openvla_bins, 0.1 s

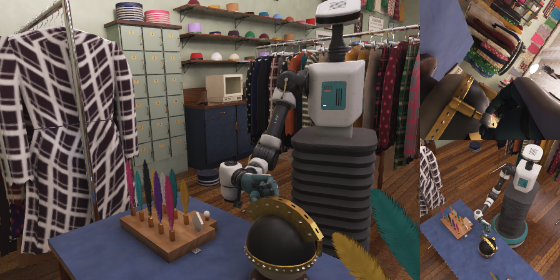R 149 179 764, -13 31 -94, 99 -4 -15, 7, tips 14 33 124, 16 63 125, 7 45 62, -10 43 56, -22 42 51. Base. Camera 506, -5 -98 -21

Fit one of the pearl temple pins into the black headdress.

128 129 128 128 128 128 0 128 128 128 128 128 128 128 128 128 128 128 128 128 128 128 128 128 128
